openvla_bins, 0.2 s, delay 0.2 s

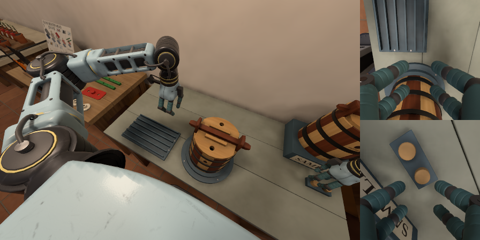R 605 248 520, 0 57 82, -85 43 -30, 36, tips 18 -26 131, 19 26 131, -19 26 131, -19 -25 131. L -35 -52 504, 0 57 82, 48 -72 50, 27, tips 18 22 131, 19 -22 131, -19 -22 131, -19 22 131. Base. Head 28 55. Camera 634, 0 -57 -82

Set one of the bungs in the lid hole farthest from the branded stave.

127 135 135 128 128 128 84 128 128 128 128 128 128 128 128 128 128 128 128 128 128 128 128 128 128 61 128 128 128 128 128 128 128 128 128 128 128 128 128 128 128 128 128
